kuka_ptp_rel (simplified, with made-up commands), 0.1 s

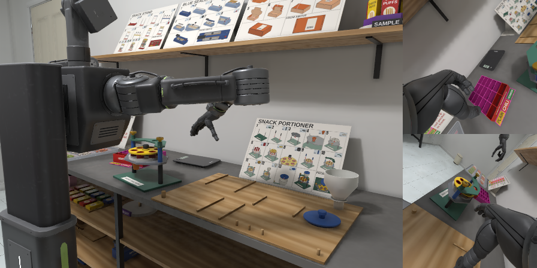R joints 107 73 -109 118 115 -54 -39, 427 -217 217, 0 0 -100, 26 97 0, 81, tips 13 -27 93, 18 106 93, 3 107 94, -11 108 91, -25 102 73. L joints 136 77 -121 104 102 -64 2, 501 357 335, -1 -1 -100, -92 39 0, 32, tips 12 -17 105, 20 -62 106, 5 -61 105, -8 -34 55, -18 -33 50. Torso joints 752. Base. Camera -536 -783 420, 85 51 -16, 52 -86 1

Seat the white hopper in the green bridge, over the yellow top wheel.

R: PTP_REL {A1 -0.33, A2 2.24, A3 0.21, A4 -1.00, A5 -1.09, A6 0.08, A7 1.21}
L: PTP_REL {A1 -0.06, A2 0.01, A3 0.03, A4 -0.05, A5 0.01, A6 0.01, A7 -0.06}
L: GRIP(32.2)
